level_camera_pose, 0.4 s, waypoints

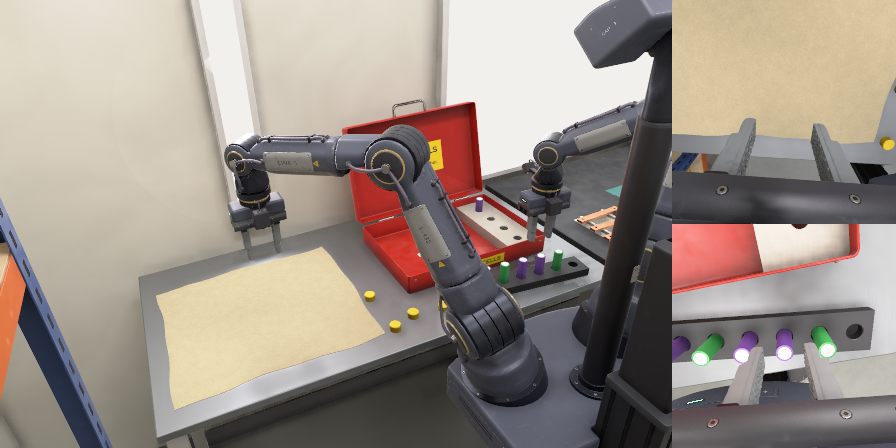R 451 702 1097, 0 100 1, 96 0 28, 36. L -202 601 946, 0 100 0, 93 0 36, 50. Base. Camera 826, -4 50 86, 100 8 0
R613676524500600501596500528036 L449650487500600500593500536050 B500500500

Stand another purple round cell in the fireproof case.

R614676520500600500596500527036
